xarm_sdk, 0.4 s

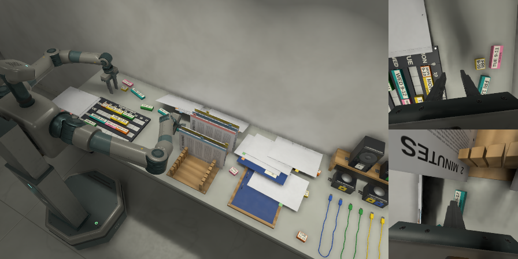R 595 -526 45, 59 0 -80, -80 -2 -59, 0. L 626 50 88, -1 1 -100, 100 1 -1, 46. Base. Camera -362 -1117 1387, 56 29 -77, 48 -88 2
right.set_servo_cartesian([595.0, -526.1, 44.9, -143.6, -0.8, -89.2])
right.set_gripper_position(0)
left.set_servo_cartesian([625.8, 49.9, 88.1, -179.2, -0.4, 90.6])
left.set_gripper_position(305)
base.move(0.0, 0.0, 0.0)

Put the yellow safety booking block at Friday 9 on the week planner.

right.set_servo_cartesian([595.0, -525.6, 60.1, -155.5, -0.6, -89.1])
right.set_gripper_position(266)
left.set_servo_cartesian([722.9, 53.9, 81.5, -180.0, -0.4, 90.6])
base.move(-0.1, -0.1, 0.0)
